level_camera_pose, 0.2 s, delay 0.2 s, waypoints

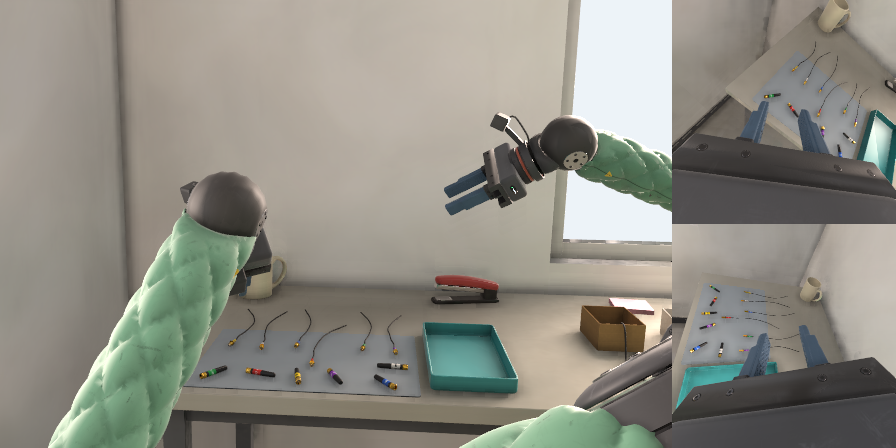R 205 158 1131, -81 49 33, 9 -45 89, 42. L -154 255 882, -16 66 73, 92 -16 35, 42. Camera 1202, 0 18 98, 100 -1 0
R551539533419549533509455589042 L462564471484566573592484535042

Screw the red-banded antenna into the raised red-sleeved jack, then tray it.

R544542530415547523491443582042 L466568478472570565585487550042
